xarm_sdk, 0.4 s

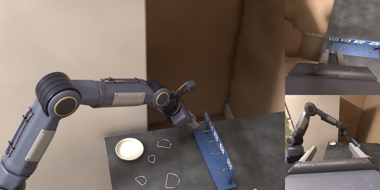R 447 -117 252, 0 100 -7, 100 1 8, 110. L 660 363 89, 60 9 -80, 6 -100 -6, 23. Camera 282 -603 1232, 15 69 -70, 97 -23 -2
right.set_servo_cartesian([447.1, -116.6, 252.4, 130.8, -83.9, 139.5])
right.set_gripper_position(850)
left.set_servo_cartesian([659.9, 362.6, 88.8, -175.4, -36.8, 0.8])
left.set_gripper_position(181)

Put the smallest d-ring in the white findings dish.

right.set_servo_cartesian([447.1, -116.5, 252.4, 130.4, -83.8, 139.9])
left.set_servo_cartesian([626.7, 362.3, 91.3, -176.9, -36.8, -2.0])
left.set_gripper_position(174)
